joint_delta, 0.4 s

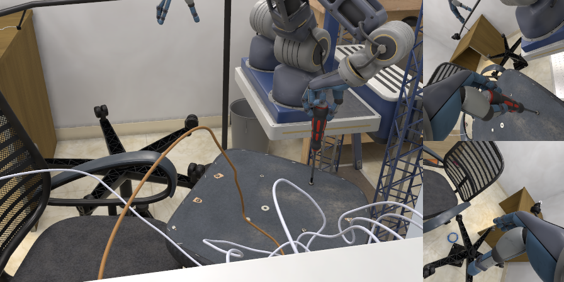R joints -18 -14 11 132 -28 32 49, 521 7 952, 0 0 -100, 100 0 0, 81, tips 13 -10 103, 18 89 104, 3 90 105, -11 90 102. L joints 35 35 -74 121 -136 -95 2, 260 424 849, 3 -3 -100, -71 71 -4, 20, tips 12 -21 104, 19 -51 105, 4 -55 105, -8 -37 47. Torso joints 360. Camera 650 1224 1289, -16 -84 -51, -98 18 1

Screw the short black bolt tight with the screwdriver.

L445495363624699555718484t498479493i499504499m501517492r500500500
